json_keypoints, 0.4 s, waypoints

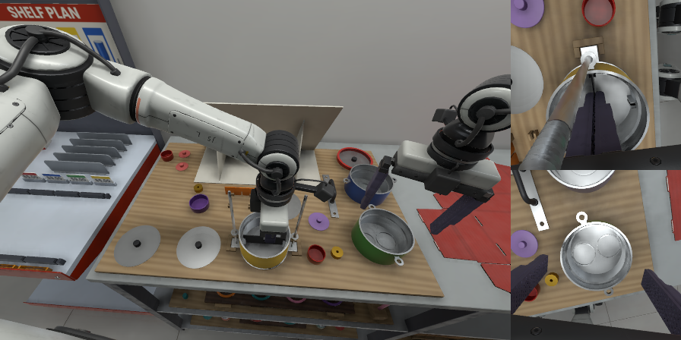R 465 -232 142, 0 0 -100, -24 -97 0, 128. L 393 36 62, 0 0 -100, -99 -15 0, 1. Base. Head 13 45. Camera 149 18 530, 69 15 -71, 22 -98 0
{"right": {"points": [464.8, -232.4, 261.5, 482.6, -160.4, 141.6, 446.8, -304.1, 141.5]}, "left": {"points": [393.4, 35.7, 181.6, 383.1, 34.0, 61.6, 403.7, 37.1, 61.6]}, "base": [0.0, 0.0, 0.000], "head": [0.220, 0.785]}

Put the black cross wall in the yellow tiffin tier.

{"right": {"points": [464.5, -232.4, 262.2, 481.1, -160.3, 142.2, 447.2, -304.4, 142.2]}, "left": {"points": [393.2, 35.6, 179.6, 372.5, 32.4, 59.6, 413.9, 38.5, 59.6]}, "base": [-0.3, 0.0, 0.000]}
